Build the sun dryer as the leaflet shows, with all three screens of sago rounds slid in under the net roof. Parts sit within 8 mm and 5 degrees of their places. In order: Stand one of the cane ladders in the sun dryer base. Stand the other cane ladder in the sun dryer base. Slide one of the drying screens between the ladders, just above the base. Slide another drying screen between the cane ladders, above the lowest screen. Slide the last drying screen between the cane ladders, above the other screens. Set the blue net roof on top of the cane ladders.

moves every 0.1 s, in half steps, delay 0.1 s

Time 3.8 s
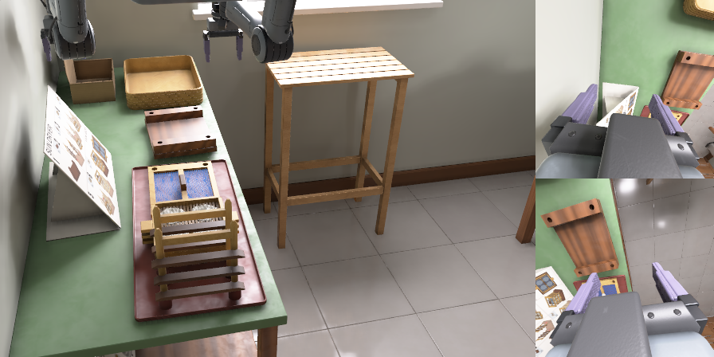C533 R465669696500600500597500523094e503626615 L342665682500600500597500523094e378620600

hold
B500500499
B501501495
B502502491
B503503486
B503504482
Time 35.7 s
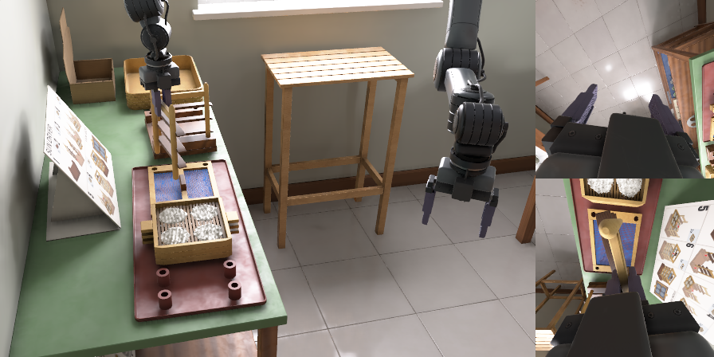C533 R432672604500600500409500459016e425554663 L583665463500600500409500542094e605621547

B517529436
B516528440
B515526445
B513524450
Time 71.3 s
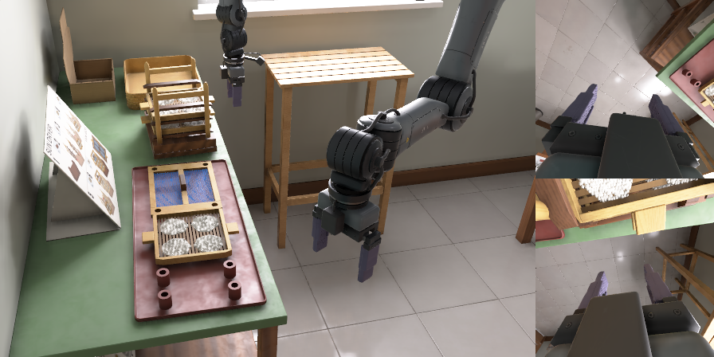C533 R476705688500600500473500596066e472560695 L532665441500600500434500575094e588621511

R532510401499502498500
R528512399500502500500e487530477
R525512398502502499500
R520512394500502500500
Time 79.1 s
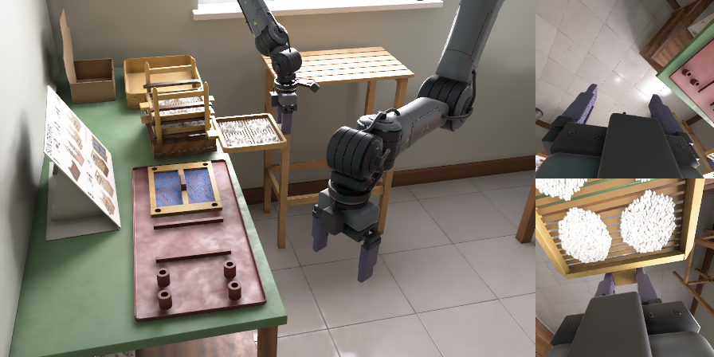C533 R517703646499600500475500597039e472580685 L532665441500600500434500575094e588621511

R535480595
R529480596499498503500
R518482599499498503500
R510484600
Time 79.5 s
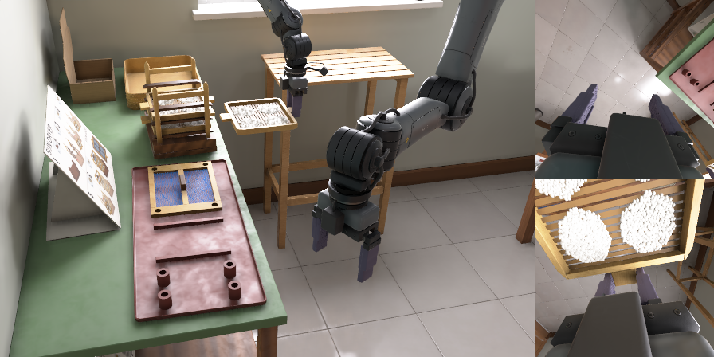C533 R523699665499600500474500596039e475575691 L532665441500600500434500575094e588621511

R495484600498498501500
R486484601
R472486598501500502500
R463488595501500502500
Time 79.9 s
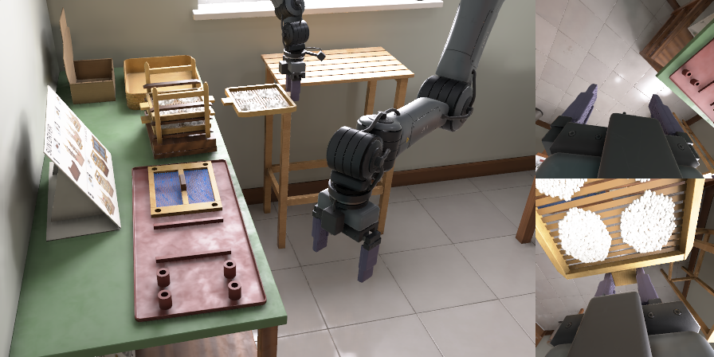C533 R521696690499600500473500596039e476564697 L532665441500600500434500575094e588621511

R454490592
R447490586
R451492570
R458494555
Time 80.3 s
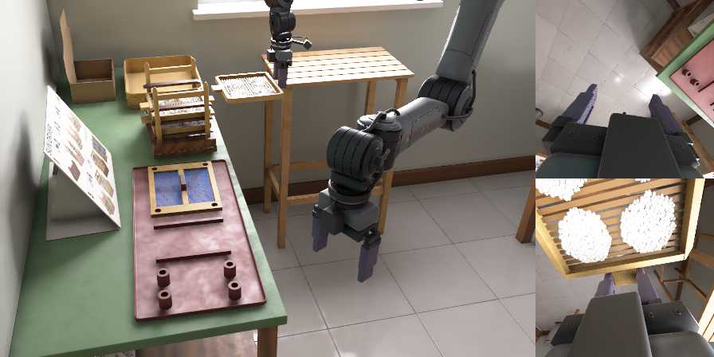C533 R511694707499600500472500596039e476559699 L532665441500600500434500575094e588621511

R470496537
R481498522
R491500508
hold
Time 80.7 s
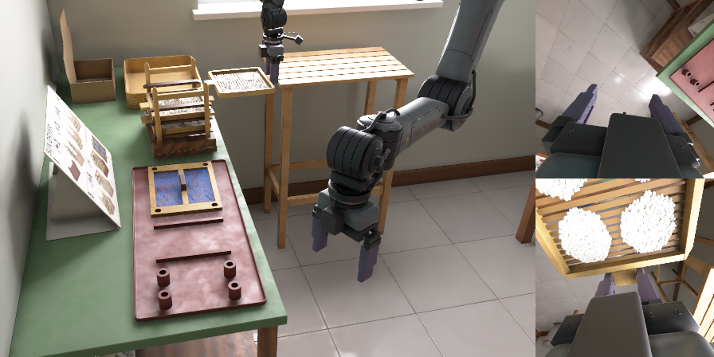C533 R505694715499600500472500596039e476556699 L532665441500600500434500575094e588621511

hold
R488498496
R474498494499498503500
R456498489
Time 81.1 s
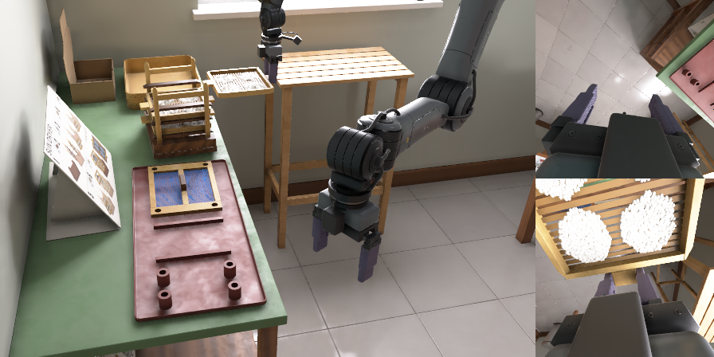C533 R503694714499600500472500596039e476555699 L532665441500600500434500575094e588621511

R444500485500500500500
R432502481500500500500
R426502480
R419502477
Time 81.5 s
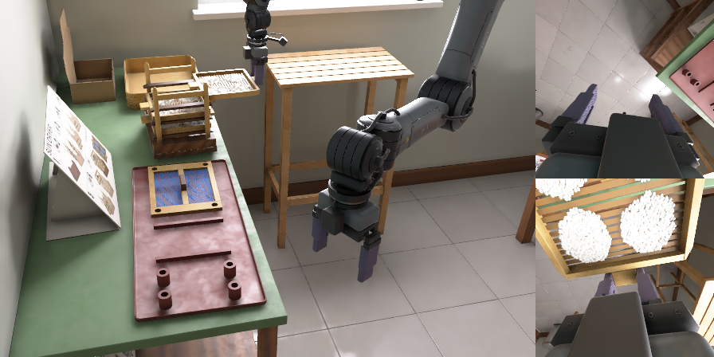C533 R489694710500600500471500596039e475551699 L532665441500600500434500575094e588621511

R414502476
R413502475
R413500475
R416500475
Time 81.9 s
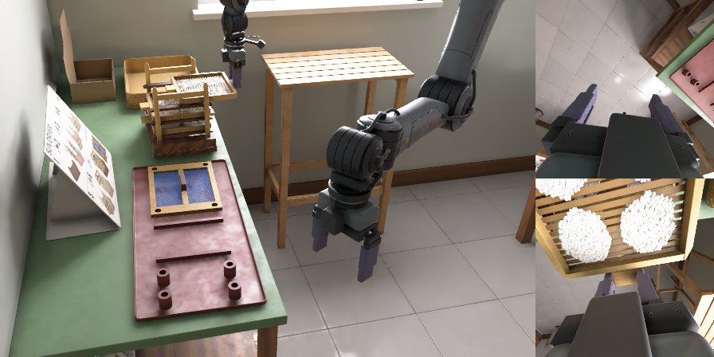C533 R469695704500600500471500596039e474550698 L532665441500600500434500575094e588621511

R422500478
R440504483
R458504488
R470504491
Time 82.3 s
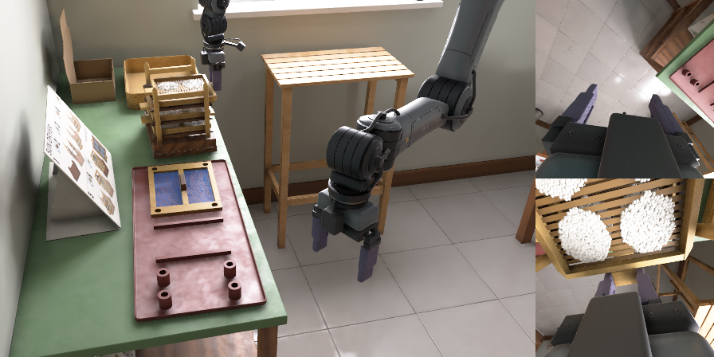C533 R457696701500600500471500596039e473551697 L532665441500600500434500575094e588621511

R477504494
R488502496
hold
hold
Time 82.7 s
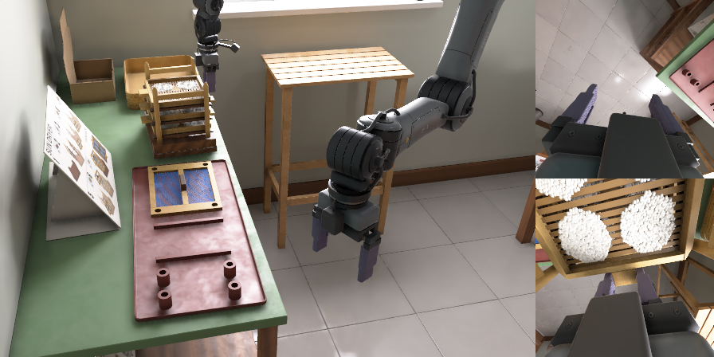C533 R453696699499600500471500596039e472553696 L532665441500600500434500575094e588621511

R500502500500500500527
hold
R499502498
hold
hold
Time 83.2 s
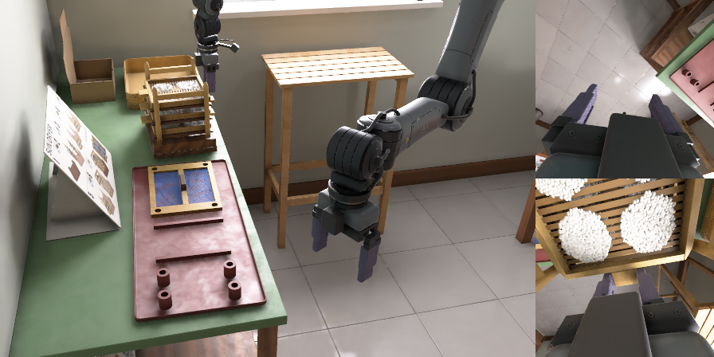C533 R453696699499600500471500596058e472553696 L532665441500600500434500575094e588621511

hold
R507498503
R518494505
R537488511500500500518
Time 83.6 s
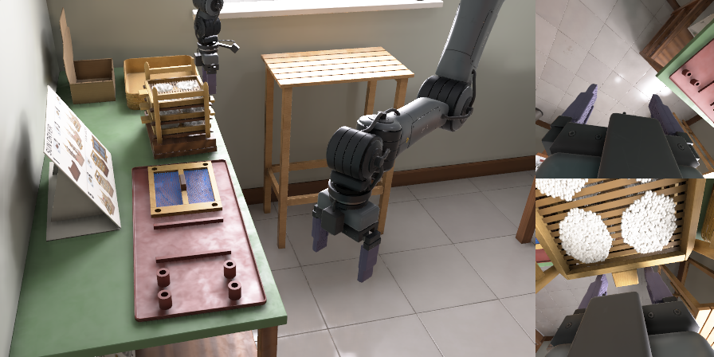C533 R454696700499600500471500596066e473552696 L532665441500600500434500575094e588621511

R557480517502500499500
R575478514
R589482503
R584488474500502500500
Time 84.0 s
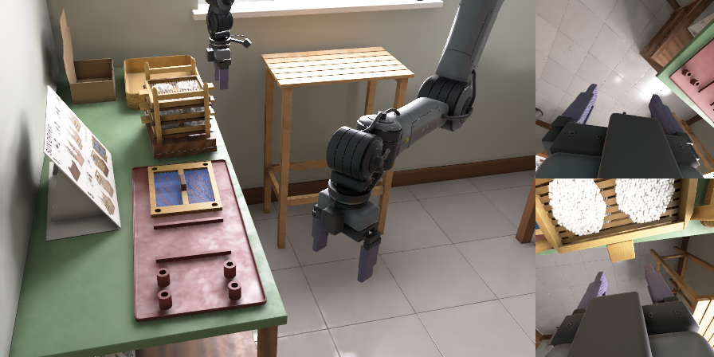C533 R467692702500600501471499596083e474546698 L532665441500600500434500575094e588621511

R560492435500504500500
R532498408
R513504397500504500500
R495508397
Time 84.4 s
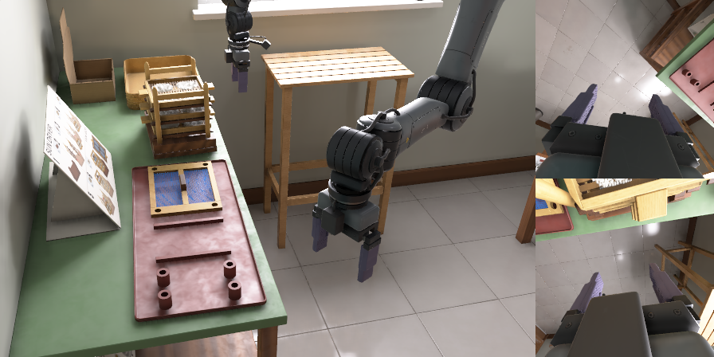C533 R479691687500600501474499596084e474547698 L532665441500600500434500575094e588621511

R484510397499504498500
R477512398
R472514398500502500500
R467518401500502500500
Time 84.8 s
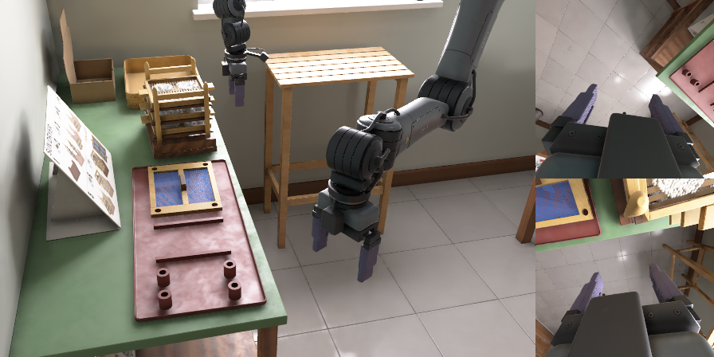C533 R475693664500600500476500597084e471555695 L532665441500600500434500575094e588621511

R462522405500504500500e474552462
R457524408
R453526409
R454530415500502500500
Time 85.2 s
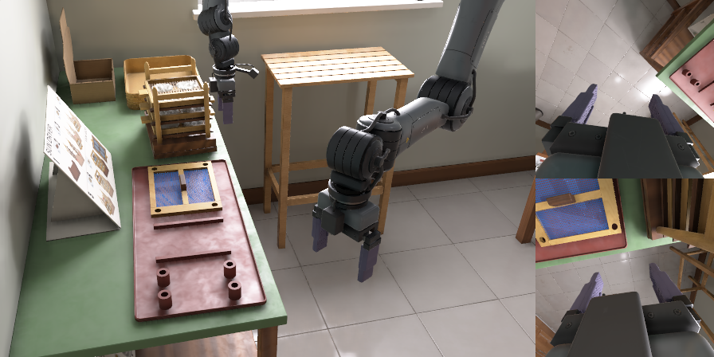C533 R466698643500600500478500598084e466568685 L532665441500600500434500575094e588621511

R449534414
R444538417500502500500
R443542423
R441544427500502500500
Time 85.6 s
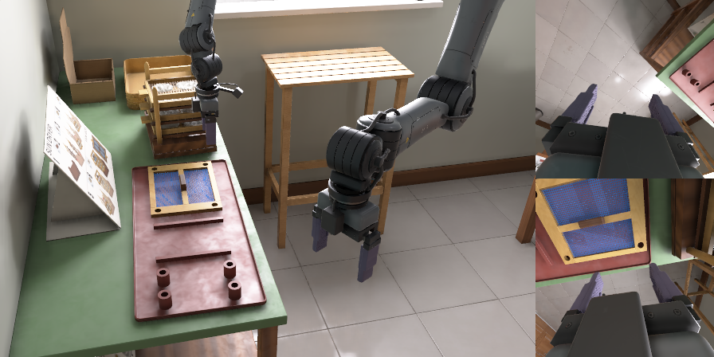C533 R455706624500600500479500598084e462581670 L532665441500600500434500575094e588621511

R438548433
R442554443e495546414
R452558458
R468552474
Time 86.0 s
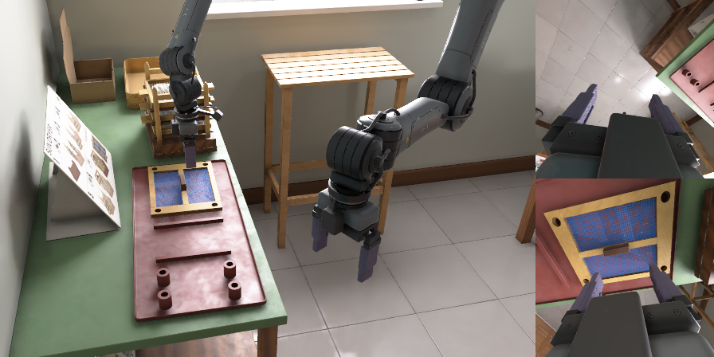C533 R442718610500600500480500598084e461592652 L532665441500600500434500575094e588621511

R487540492
R497524502
R499510503
hold
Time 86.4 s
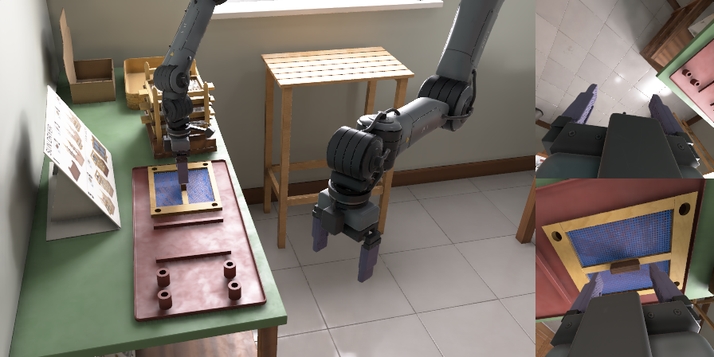C533 R439725608500600500480500598084e463596646 L532665441500600500434500575094e588621511

hold
hold
R500506500
R500516500
R502528499
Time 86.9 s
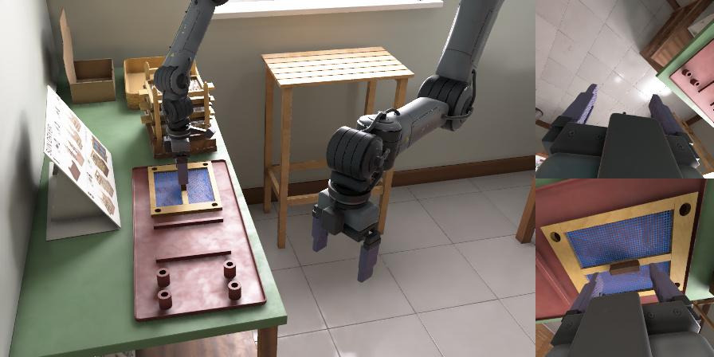C533 R439727608500600500480500598084e464597645 L532665441500600500434500575094e588621511

R502534499
R502530499
R500520500
hold
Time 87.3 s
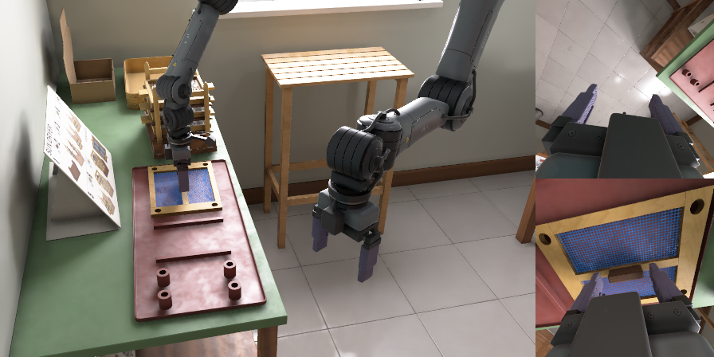C533 R439733608500600500480500598084e466601641 L532665441500600500434500575094e588621511

R498502501
R498500501500500500460
R500500500500500500460
R500500500500500500460
hold
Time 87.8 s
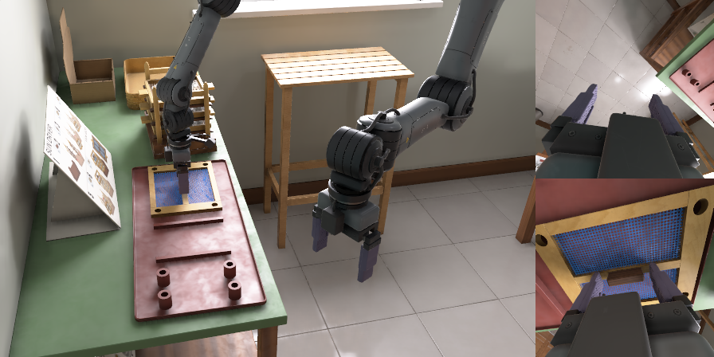C533 R439734608500600500480500598084e467602639 L532665441500600500434500575094e588621511

hold
R500500500500500500460
R500500500500500500460
R499500498500500500490
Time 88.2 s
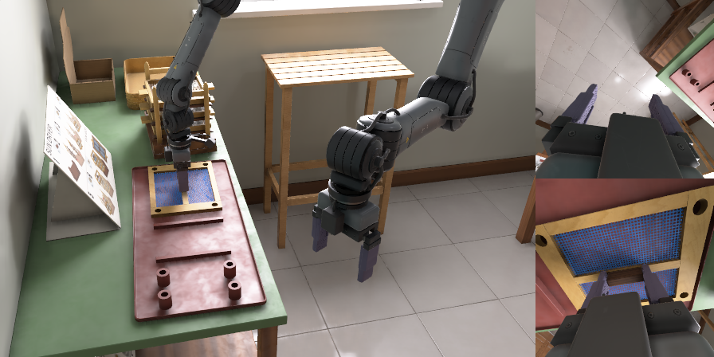C533 R439734608500600500480500598059e467602639 L532665441500600500434500575094e588621511

R500498500500500500490
R500488500500500500490
R500476500
R497458499
R499446498
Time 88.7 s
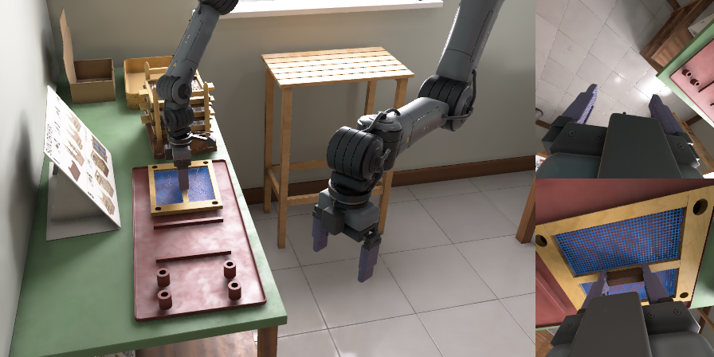C533 R439730608500600500480500598059e465599644 L532665441500600500434500575094e588621511

R500452500e478466532
R500470500
R500486500
hold
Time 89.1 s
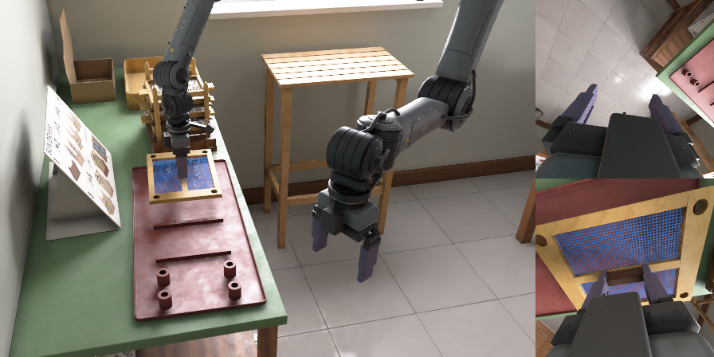C533 R439721608500600500480500598059e461593649 L532665441500600500434500575094e588621511

hold
hold
R500488500
R500476500
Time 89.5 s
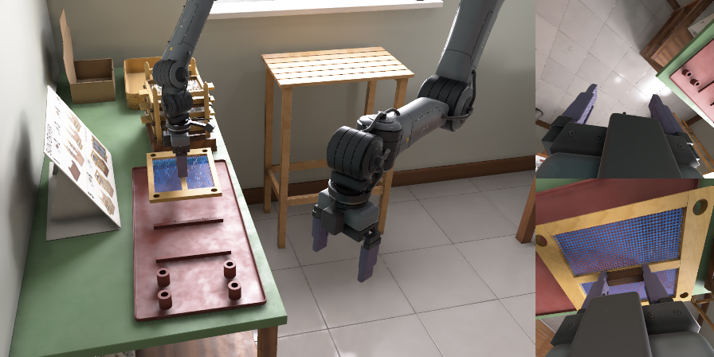C533 R439720608500600500480500598059e461593650 L532665441500600500434500575094e588621511

R497456502
R498436504
R497414507
R498402508
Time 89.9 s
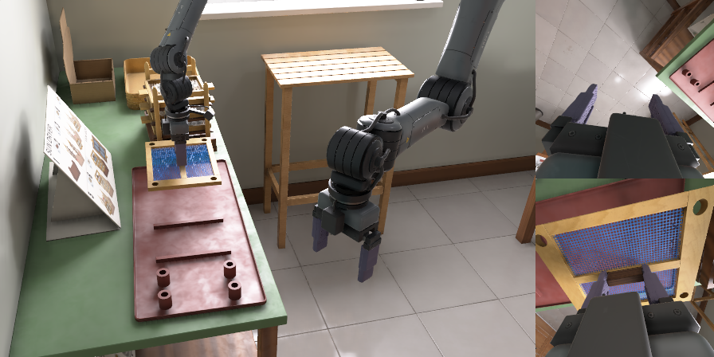C533 R439709609500600500480500598059e459588655 L532665441500600500434500575094e588621511

R497398514e488436549
R497396521500498500500e493432553
R494398531499498498500e501436555
R494404541499498498500
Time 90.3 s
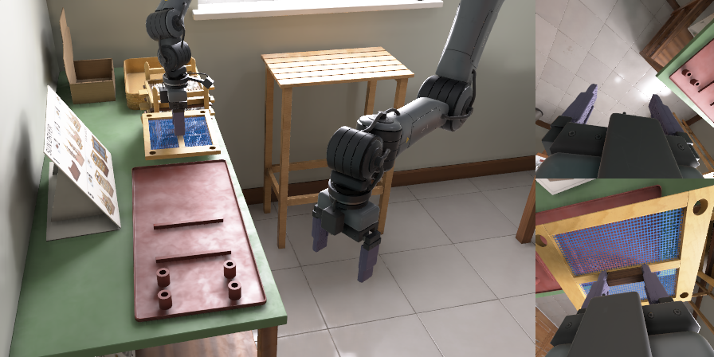C533 R438684613500600500479500598059e457570670 L532665441500600500434500575094e588620511

R490410553
R489420566499498498500
R487438581499496498500
R485456592497496499500
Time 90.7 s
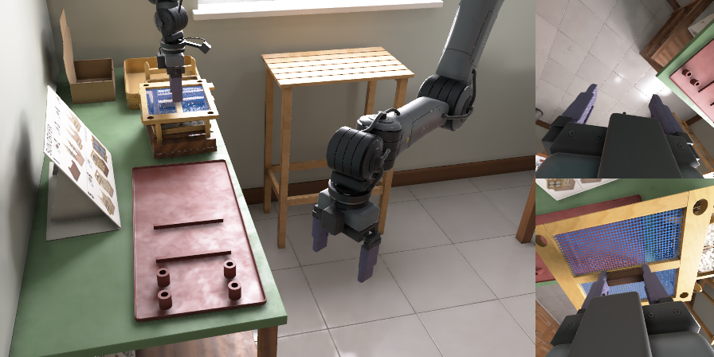C533 R436668625500600499477501597059e461560681 L532665441500600500434500575094e588620511

R485476599
R484490601497498499500
R483504603499496498500
R481512604500496500500
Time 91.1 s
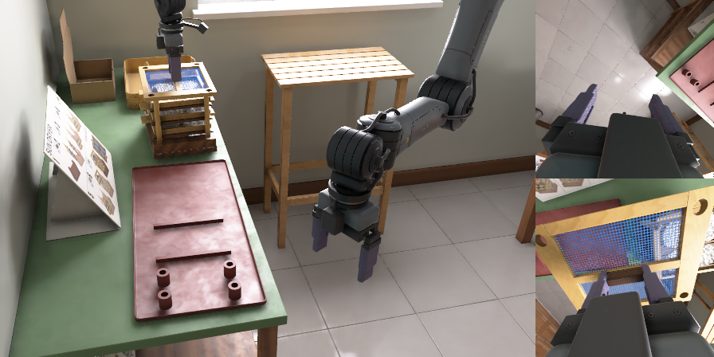C533 R432664650501600497474503597059e470547695 L532665441500600500434500575094e588620511

R485518602498498501500
R485520602498498501500
R482520602
R484520598500498500500
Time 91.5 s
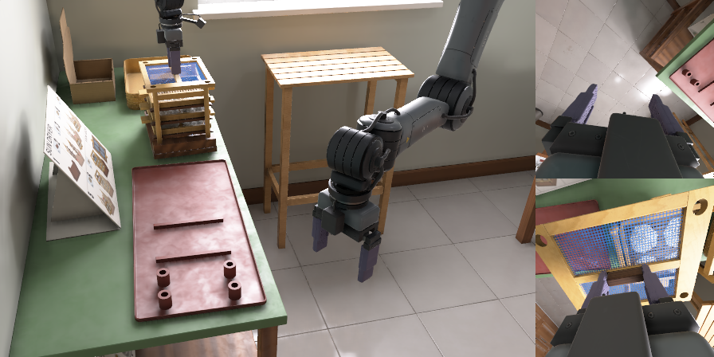C533 R429668670501600495473505596059e473544698 L532665441500600500434500575094e588620511

R487514588
R488508571
R491504547
R495500528
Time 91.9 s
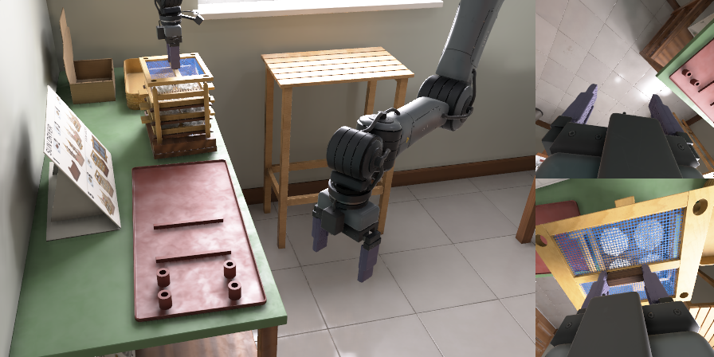C533 R426671689501600495472505596059e474543698 L532665441500600500434500575094e588620511

R499498513
R499498506
hold
hold
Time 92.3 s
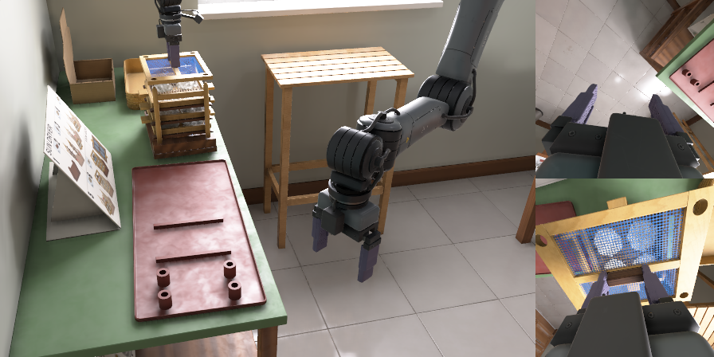C533 R426671691501600496472504596059e474543698 L532665441500600500434500575094e588620511

R502506499499500498500
R503514501
R503518501
R500514500
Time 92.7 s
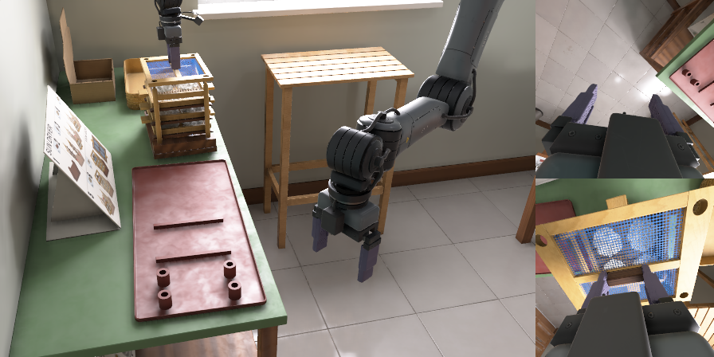C533 R426673691502600495472505596059e473544698 L532665441500600500434500575094e588620511

R497508502
R497502507
R499500506
R499500506
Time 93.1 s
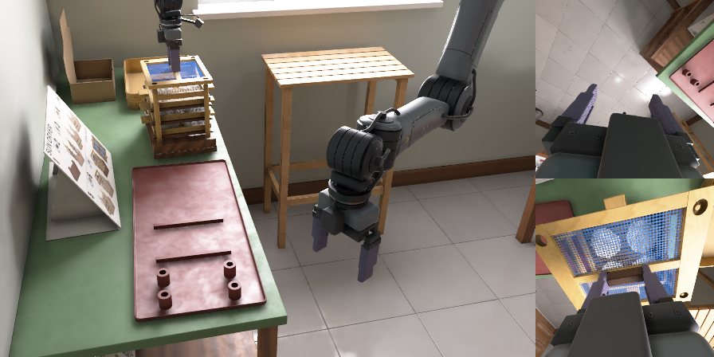C533 R426675692502600495472505596059e473546697 L532665441500600500434500575094e588620511

R498502504501500502500
R499504503503500501500
R500504500506500501500
R500504500
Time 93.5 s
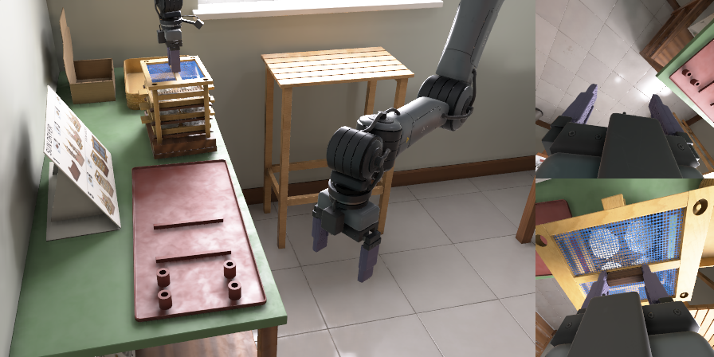C533 R425676692501600497472503596059e472547697 L532665441500600500434500575094e588620511

R500504500504500502500
R500506500
hold
hold
